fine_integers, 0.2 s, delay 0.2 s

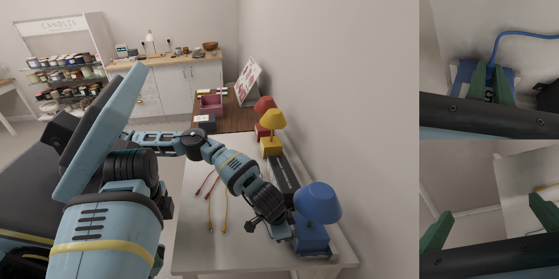R 343 -128 1053, 0 0 -100, 0 100 0, 110. L 687 -32 836, 38 0 -93, 1 100 1, 11. Base. Camera 492 -378 1484, -4 82 -57, 100 -1 -9
34252,-12841,105311,2,31415,-3,11000,68737,-3186,83589,148,27533,49,1096,0,0,0

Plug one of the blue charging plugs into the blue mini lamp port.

34225,-12842,105321,3,31412,-5,11000,68566,-3276,83587,87,27596,-73,2596,0,0,0
